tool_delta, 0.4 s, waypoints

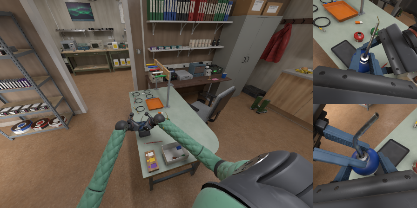R -126 706 611, -71 66 24, 32 0 95, 69. L -128 666 609, 50 57 65, 79 0 -61, 23. Camera 857, 0 60 80, 100 0 0

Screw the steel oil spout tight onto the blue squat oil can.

R501500500526500477490 L500498501471500520494
